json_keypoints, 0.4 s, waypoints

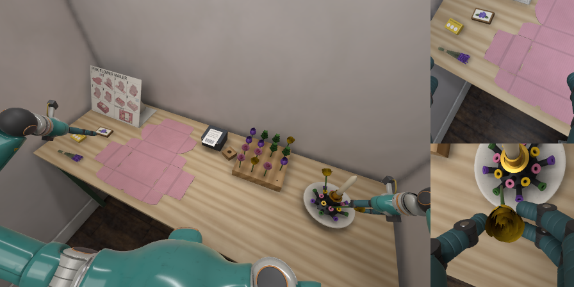R 316 -570 238, 33 15 -93, -2 -99 -17, 27, tips 0 -22 145, 12 22 146, -12 22 146. L 456 465 386, 60 23 -77, 8 -97 -23, 126, tips 0 75 145, 12 -74 147, -12 -74 147. Base. Camera 6 -117 898, 64 7 -76, 9 -100 -2
{"right": {"points": [275.9, -587.8, 349.3, 316.2, -546.7, 241.4, 315.5, -592.7, 233.7], "thumb": [0.0, -21.9, 145.4], "index": [11.5, 21.6, 146.4], "middle": [-11.5, 22.2, 146.2]}, "left": {"points": [384.3, 437.7, 477.6, 462.0, 394.4, 368.9, 450.8, 536.1, 402.6], "thumb": [0.0, 75.1, 145.5], "index": [11.5, -74.1, 146.5], "middle": [-11.5, -74.1, 146.5]}, "base": [0.0, 0.0, 0.000]}

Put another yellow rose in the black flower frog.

{"right": {"points": [265.3, -638.1, 334.0, 309.6, -602.0, 227.2, 307.7, -633.2, 220.7], "thumb": [0.0, -19.4, 144.0], "index": [11.5, 18.4, 145.5], "middle": [-11.5, 20.7, 145.7]}, "left": {"points": [384.4, 437.6, 477.5, 462.0, 394.4, 368.7, 450.8, 536.1, 402.5]}, "base": [0.1, 0.1, 0.000]}
